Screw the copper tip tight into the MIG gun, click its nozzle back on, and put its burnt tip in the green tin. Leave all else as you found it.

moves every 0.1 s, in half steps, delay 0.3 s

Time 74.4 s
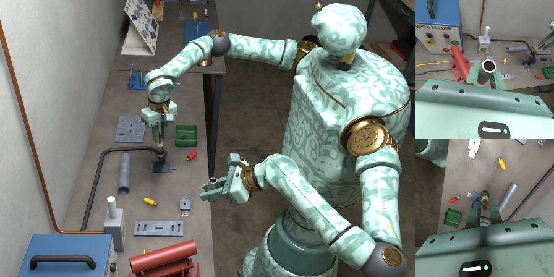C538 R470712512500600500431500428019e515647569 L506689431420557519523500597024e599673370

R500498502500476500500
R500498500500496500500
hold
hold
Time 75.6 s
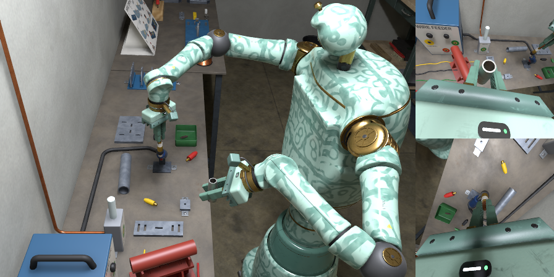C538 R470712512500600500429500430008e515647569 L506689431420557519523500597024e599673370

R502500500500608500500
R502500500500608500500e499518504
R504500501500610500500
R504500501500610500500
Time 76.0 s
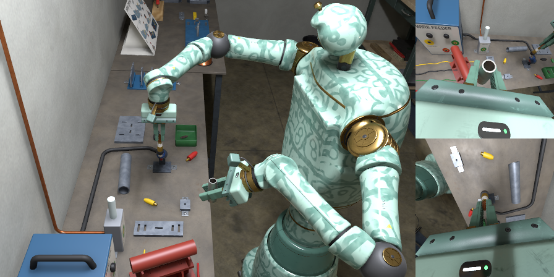C538 R470712512500600500400500503008e515649569 L506689431420557519523500597024e599673370

R504500501500608500500
R504500501500610500500
R504500501500610500500
R504500501500610500500
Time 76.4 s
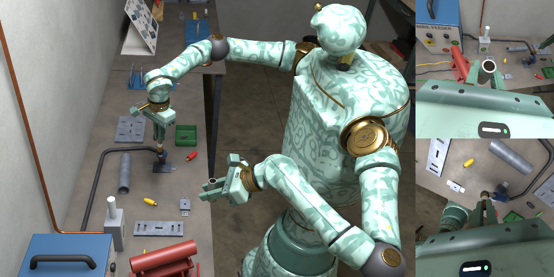C538 R470712512500600500433500574008e514652570 L506689431420557519523500597024e599673370

R504500501500608500500
R504500501500608500500
R504500499500610500500
R504500499500610500500e500522498
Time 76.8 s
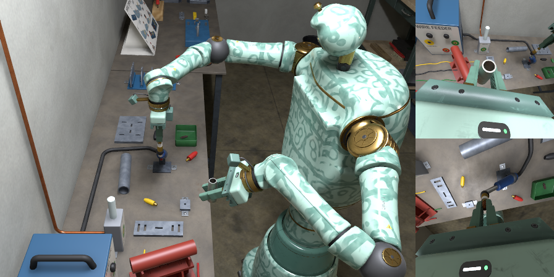C538 R470712512500600500507500600008e514654570 L506689431420557519523500597024e599673370

R504500499500608500500
R504500499500608500500
R504500499500610500500
R504500499500610500500
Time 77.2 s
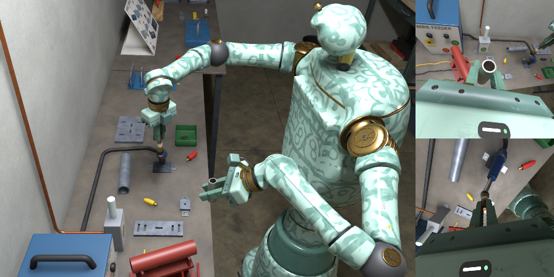C538 R470712512500600500577500564008e514658570 L506689431420557519523500597024e599673370

R504500499500610500500
R502500499500602500500
R502500499498564500500
R502500499498524500500
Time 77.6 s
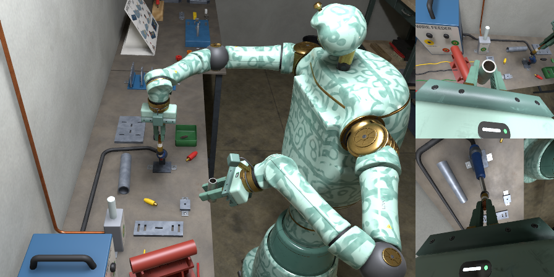C538 R470712512500600500599500489008e515661569 L506689431420557519523500597024e599673370

R502500499500504500500
hold
R502500499500492500511
R502500499500454500500
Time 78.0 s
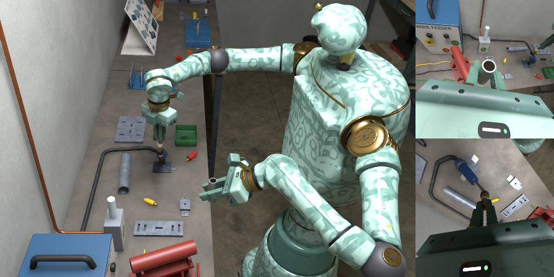C538 R470712512500600500582500443008e515663569 L506689431420557519523500597024e599673370

R502498500500414500500
R500498502500394500500
R500498502500390500500
R500498500500390500500
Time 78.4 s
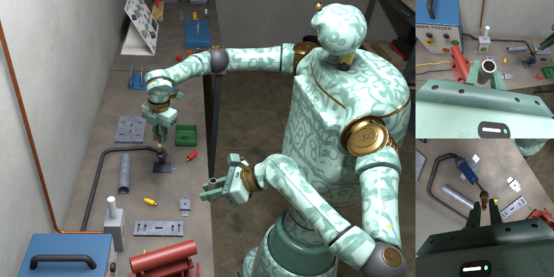C538 R470712512500600500589500455019e515663569 L506689431420557519523500597024e599673370

R502498500500390500500
R502500500500392500500e500492502
R500500500500392500500
R500498500500390500500
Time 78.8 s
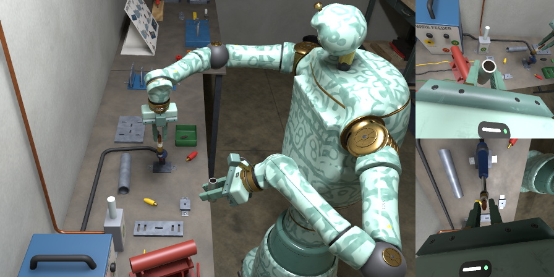C538 R470712512500600500595500532019e514659570 L506689431420557519523500597024e599673370

R500498500500390500500
R502498500500390498500
R502498500500390500500
R502498500498390500500
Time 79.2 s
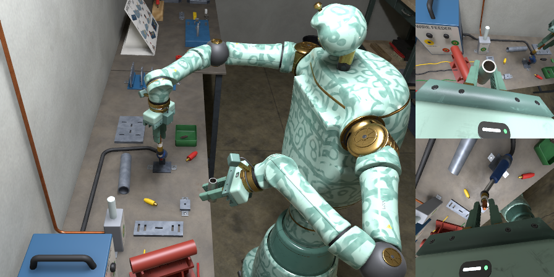C538 R470712512500600500543500590019e514656570 L506689431420557519523500597024e599673370

R501498502500390500500
R500498500500392500500
R500500500500392500500
R500500500500390500500
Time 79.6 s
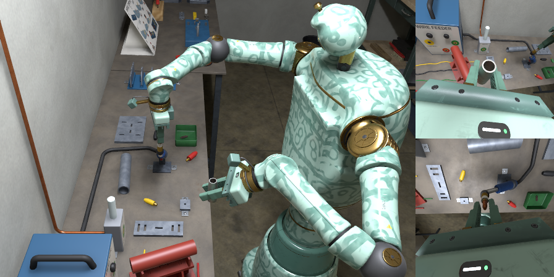C538 R470712512500600500465500594019e514653570 L506689431420557519523500597024e599673370

R502500500500390500500
R502498500500390500500
R502498500500392500500
R500498500500390500500
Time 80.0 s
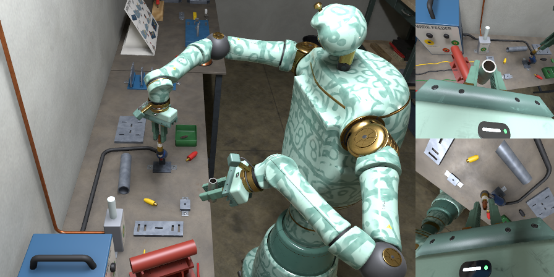C538 R470712512500600500408500540019e515650569 L506689431420557519523500597024e599673370

R500498502500390500500
R500498500500392500500
R502500500500392498500
R502500500500390498500
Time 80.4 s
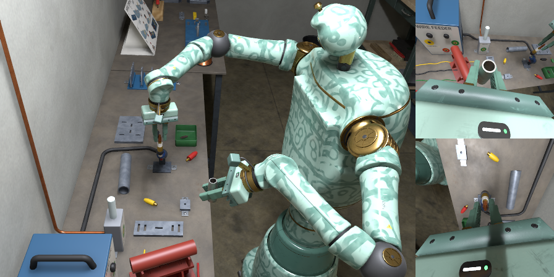C538 R470712512500600500408500461019e515648569 L506689431420557519523500597024e599673370

R500498500500396500500
R500498500500434500500
R502498500500476500500
hold
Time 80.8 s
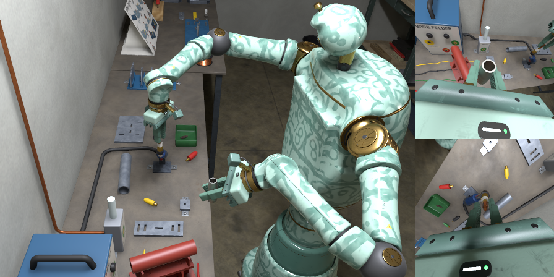C538 R470712512500600500464500407019e515646568 L506689431420557519523500597024e599673370

hold
R502500500500546500481e499512504
R502500500500592500500
R500500500500610500500
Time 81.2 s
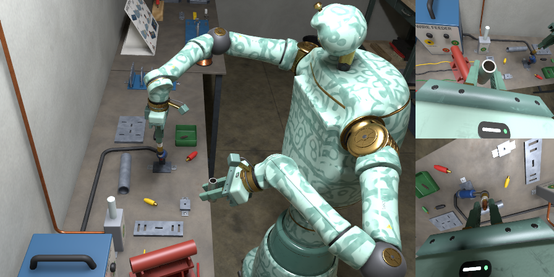C538 R470712512500600500493500400019e515645568 L506689431420557519523500597024e599673370

R500500502500612500500
R501500502500612500500
R501500502500612500500
R501500502500612500500
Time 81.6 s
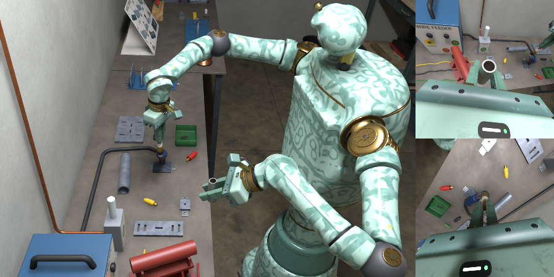C538 R470712512500600500452500412008e515647569 L506689431420557519523500597024e599673370

R501500502500612500500
R501500502500612500500
R503500503500612500500
R503500503500612500500
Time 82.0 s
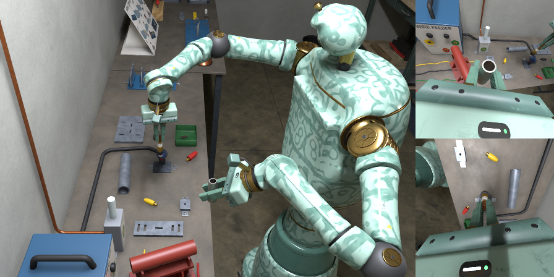C538 R470712512500600500401500485008e515649569 L506689431420557519523500597024e599673370

R503500503500612500500
R504500501500612500500e500518502
R504500501500612500500
R504500501500610500500
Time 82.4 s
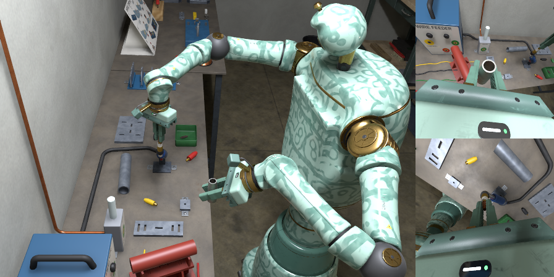C538 R470712512500600500422500563008e515651570 L506689431420557519523500597024e599673370

R504500501500612500500
R504500501500612500500
R504500501500612500500
R504500499500612500500
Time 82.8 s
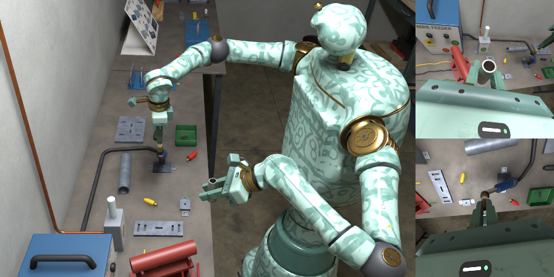C538 R469712512500600500493500600008e514654570 L506689431420557519523500597024e599673370

R504500499500608500500
R504500499500590500500
R504500499500570500500
R504500499500562500500e500518498
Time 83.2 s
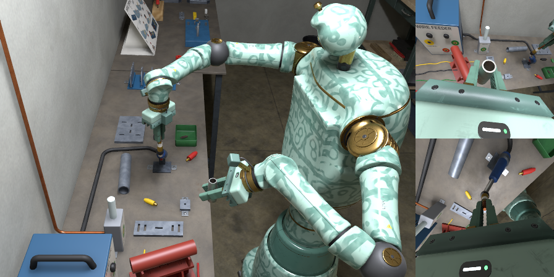C538 R469712513500600500568500573008e514657570 L506689431420557519523500597024e599673370

R504500499500560500500
R504500499500558500500
R502500499500558500500
R502500499500560500500
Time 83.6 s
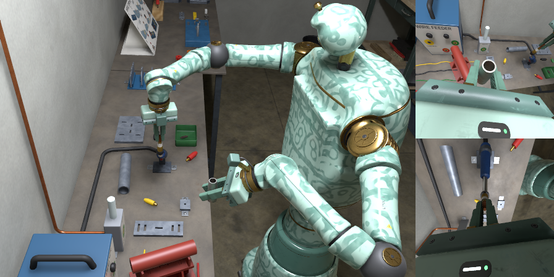C538 R470712513500600500597500524008e515659570 L506689431420557519523500597024e599673370

R502500499500560500500
R502500499500558500500
R502500499500558500500
R502500499500560500500
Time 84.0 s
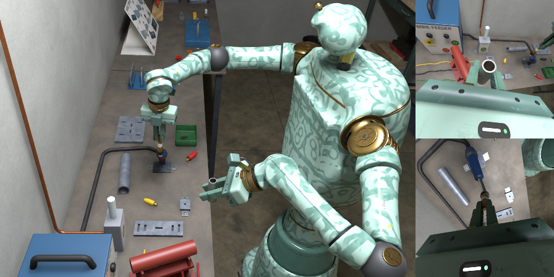C538 R470712513500600500598500480008e515662569 L506689431420557519523500597024e599673370

R502500499500556500500
R502498500500490500500
hold
hold
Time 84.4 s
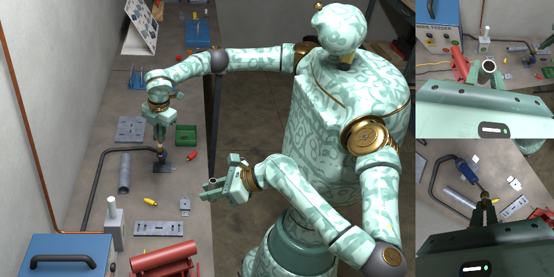C538 R470712513500600500581500441008e515664569 L506689431420557519523500597024e599673370

hold
hold
R500498500500500500532 L492500523500506500500
R500496500500498500500 L479502550500510500500
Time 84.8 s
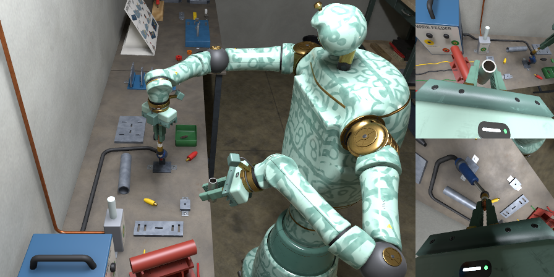C538 R470712513500600500583500445008e515663569 L506689431420557519523500597024e599673370

R500484500500484500500 L466506578500516500500
R501470502500468500500 L458506595500520502500
R501454504500450500500 L456506602501522502500
R504446509500436502500 L455506604501524502500
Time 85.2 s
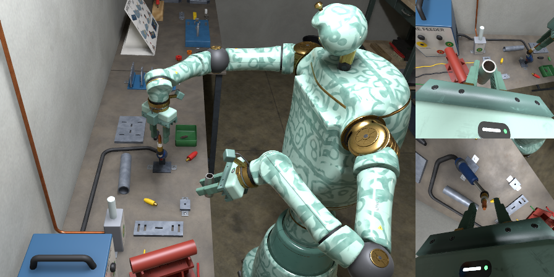C538 R470711512500600500584500446040e515663569 L503689438421557523528500596024e594676372

R507452531498428508500 L456506602501524502500
R507464553498424516500 L456504602501522502500
R509476572498422526500 L457504605501522502500
R509482579498424533500 L457506605500524502500
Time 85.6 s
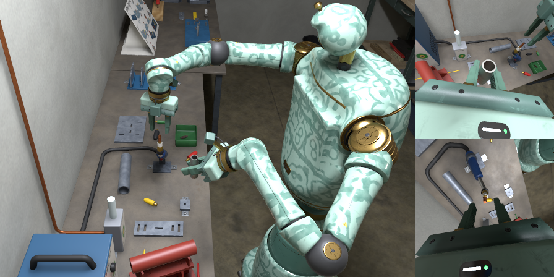C538 R470702514499600500599501483040e514656570 L493691459426556536544500590024e575684383

R511484579501424537500 L458506603502524500500
R510484577507426539500 L456506600502522500500
R510484577510428542500 L456506600501522502500
R509482579514428543500 L456506600501522502500
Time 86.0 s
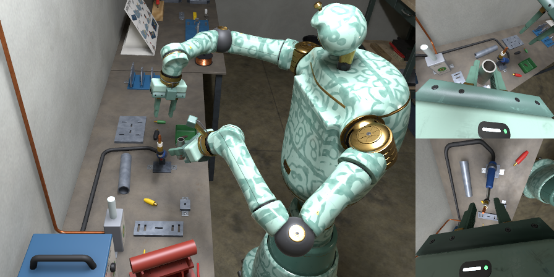C538 R471697529480598493590522538040e519654591 L483692481433556548558500581024e560687397

R511482579520430544500 L458506601501522502500
R511482579523434547500 L460506595501518502500
R510480577529438549500 L464514578501512502500
R510480577533440549500 L473524559
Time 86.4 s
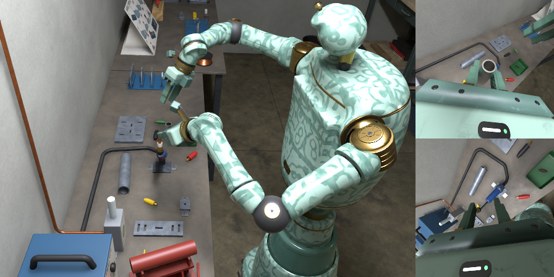C538 R473693546456588483547539579040e532655614 L473694503441555559571500570024e549687413

R510480577533446549500 L484534531
R512478577533452549500 L494542509
R512480567531462543500 L499546498
R511484556525472533500 L500542498
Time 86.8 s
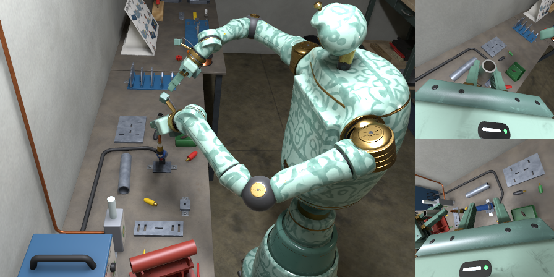C538 R474689562436573476493526596040e552656631 L466698518446554564577500564024e543686429

R506490541514484518500 L500534498
R504494526 L500526498
R501496513 L500522498
L500518498
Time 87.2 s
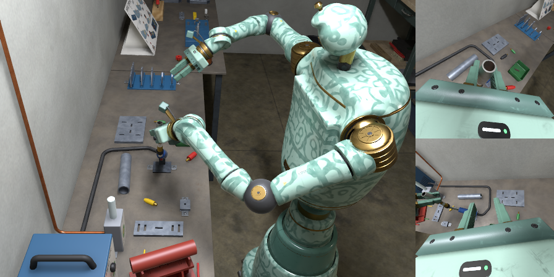C538 R477686576424558471464501593040e572655640 L466707519445554564576500565024e545690432

hold
hold
hold
hold
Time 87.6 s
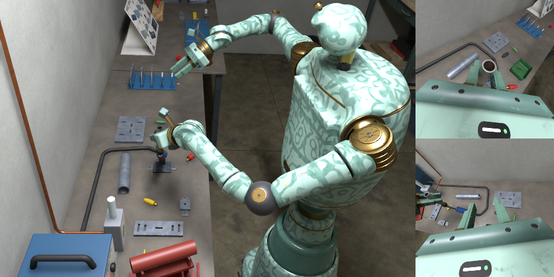C538 R477685578424558470463500593040e575655640 L466712519445554564576500565024e546693432

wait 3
L502504499
L502512499
L502518500
L500518500
L502520500
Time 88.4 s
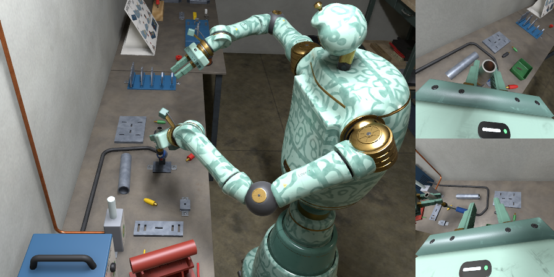C538 R477685578424558470464500593040e575655640 L466712519445554564576500565024e546693432

L502520500
L502526499499500498500
L502530499
L502532499
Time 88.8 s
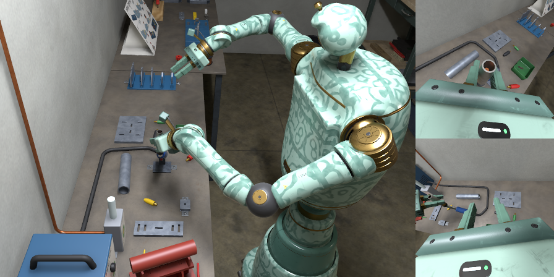C538 R477685578424558470464500593040e575655640 L466715519445554564576500565024e547695432

R500500500 L502538499
hold
hold
L502518499
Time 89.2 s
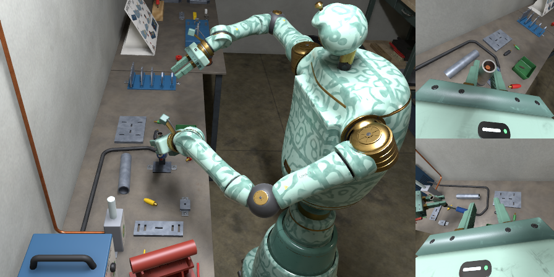C538 R477685578424558470464500593040e575655640 L466717519445553564576501565024e547696433

L502508499
L502502499
L502496499
L502494499
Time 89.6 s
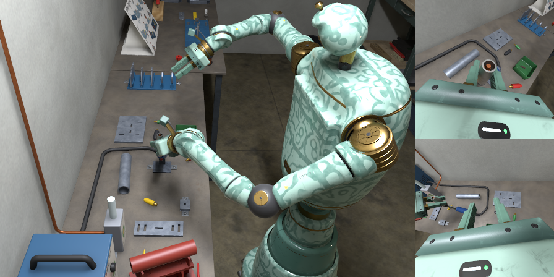C538 R477685578424558470464500593040e575655640 L466719519445553564576501565024e548696433

hold
hold
L502496499500500500540
L505494497500500500540
L517486482500500500531
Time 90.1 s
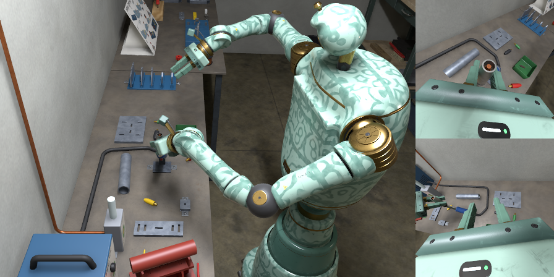C538 R477685578424558470464500593040e575655640 L466719519446554564576500565024e547696433

L529472466
L542456447
L553444435
L558442434
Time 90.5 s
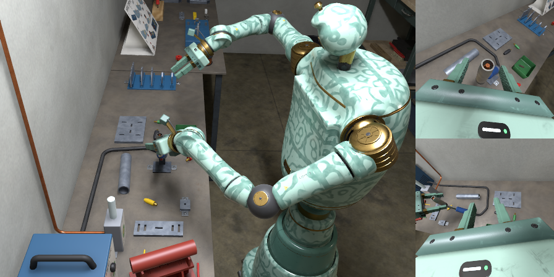C538 R477685579424558470464500593040e575655640 L467717517445554564576500565070e548696431

L554448439
L540460454
L524474471
L512488486
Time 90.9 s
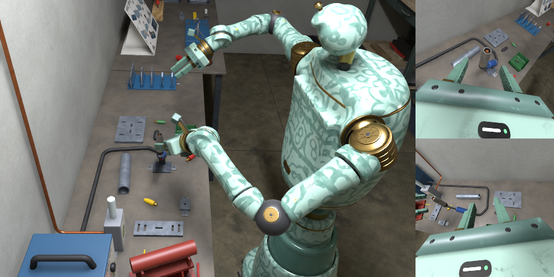C538 R477685578424558470464500593040e575655640 L478706505445554564576501565070e552694415

L505496495
hold
hold
hold
